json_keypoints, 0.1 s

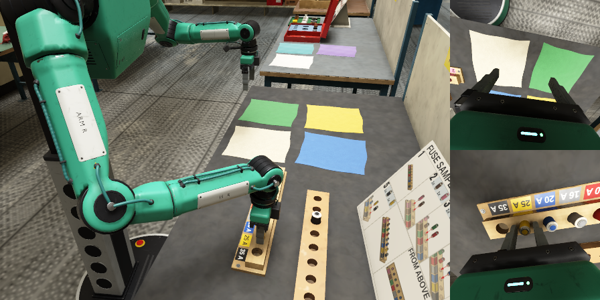R 505 -226 850, 0 1 -100, 15 99 1, 35. L 428 458 1022, 1 0 -100, 16 99 0, 110. Base. Camera 501 -901 1555, -11 84 -54, 99 12 -3
{"right": {"points": [504.8, -227.0, 969.7, 500.4, -253.3, 849.5, 508.6, -199.3, 849.8]}, "left": {"points": [427.8, 458.3, 1141.8, 438.7, 522.3, 1021.7, 418.0, 394.0, 1021.8]}, "base": [0.0, 0.0, 0.000]}

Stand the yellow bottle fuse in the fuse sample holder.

{"right": {"points": [504.6, -227.0, 969.7, 500.1, -254.6, 849.5, 508.8, -197.8, 849.9]}, "left": {"points": [427.7, 458.4, 1141.7, 438.7, 522.5, 1021.7, 418.0, 394.1, 1021.7]}}
